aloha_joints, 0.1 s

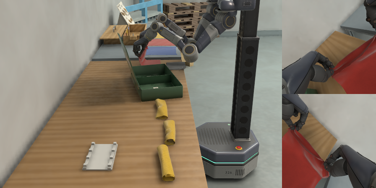R joints -13 40 4 91 -1 -86 -3, 602 -103 957, 12 2 -99, 97 19 12, 0, tips 16 42 124, 23 47 125, 7 51 126, -10 43 56, -22 42 51. L joints 22 57 -56 82 28 -74 27, 631 93 942, 10 -2 -99, -98 19 -10, 0, tips 19 -44 123, 27 -55 126, 8 -50 123, -10 -43 56, -22 -42 51. Torso joints 565. Base. Camera 478 2236 1542, 6 -92 -38, -100 -5 -4
[0.391, 0.987, -0.973, 1.423, 0.491, -1.296, 0.479, 0.00, 0.019, -0.044, 0.123, 0.027, -0.055, 0.126, 0.008, -0.050, 0.123, -0.010, -0.043, 0.056, -0.022, -0.042, 0.051, -0.219, 0.692, 0.065, 1.582, -0.018, -1.505, -0.048, 0.00, 0.016, 0.042, 0.124, 0.023, 0.047, 0.125, 0.007, 0.051, 0.126, -0.010, 0.043, 0.056, -0.022, 0.042, 0.051, 0.565, 0.000, 0.000, 0.000]

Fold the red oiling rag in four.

[0.419, 0.938, -0.990, 1.472, 0.460, -1.282, 0.488, 0.00, 0.019, -0.072, 0.108, 0.020, -0.037, 0.118, 0.005, -0.039, 0.116, -0.011, -0.042, 0.056, -0.021, -0.041, 0.052, -0.227, 0.632, 0.065, 1.644, -0.017, -1.501, -0.039, 0.00, 0.020, 0.074, 0.107, 0.018, 0.032, 0.117, 0.004, 0.034, 0.115, -0.010, 0.043, 0.055, -0.022, 0.042, 0.051, 0.565, 0.000, 0.000, 0.000]
